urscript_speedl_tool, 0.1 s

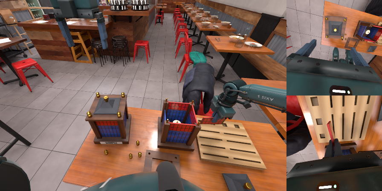R 368 502 378, 0 100 1, -1 1 -100, 5. L -183 130 402, 0 100 0, 99 0 -17, 110. Base. Camera 640, 0 66 75, 100 0 0

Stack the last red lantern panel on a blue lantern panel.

speedl(in_tool([-0.073, -0.007, -0.173, -0.04, -0.05, -0.71]), a=5) # right
rq_move(255) # right
speedl(in_tool([0.000, 0.000, 0.000, 0.00, 0.00, 0.00]), a=5) # left
rq_move(0) # left
set_base([0.000, 0.000, 0.00])
